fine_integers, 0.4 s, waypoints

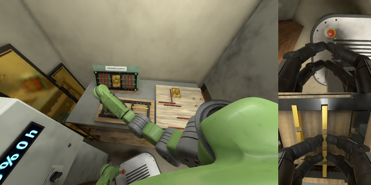R 545 38 814, 7 -4 -100, -88 47 -8, 1, tips 18 -8 146, 18 9 146, -18 8 146, -18 -9 145. L 159 157 492, 0 0 -100, 0 -100 0, 0, tips 18 9 146, 18 -4 146, -18 -6 146, -18 7 146. Base. Head -22 50. Camera 102 -29 1499, 59 -24 -77, -38 -92 0
54459,3786,81358,-16015,26549,-1010,115,1846,-801,14565,1842,914,14609,-1842,814,14627,-1843,-899,14549,15872,15708,49208,-31414,7,13,0,1842,858,14592,1842,-441,14627,-1842,-637,14595,-1842,666,14597,0,0,0,-3913,8786

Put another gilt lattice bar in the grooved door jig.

54685,3653,80538,-16235,26915,52,0,1832,1712,13057,1842,-2834,11975,-1842,-3060,11823,-1842,2629,12243,15884,15702,49205,-31414,7,17,0,1842,573,14461,1842,-73,14477,-1842,-281,14449,-1842,339,14407,-2,10,0,-3905,8786
